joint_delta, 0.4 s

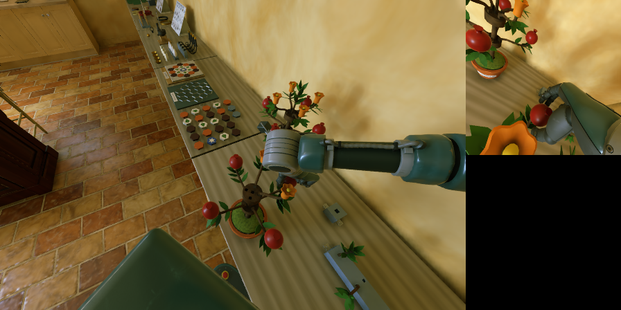R joints 101 13 -109 118 70 -97 141, 428 36 1133, -5 4 -100, 82 -57 -6, 52, tips 15 10 124, 24 76 126, 6 77 125, -10 42 57, -22 42 51. Torso joints 882. Base. Camera 116 40 1595, 50 34 -79, 56 -83 0

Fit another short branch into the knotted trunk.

R505503506501506497496509t500499500i499508500m500507500r500498507l500498506 B500500500
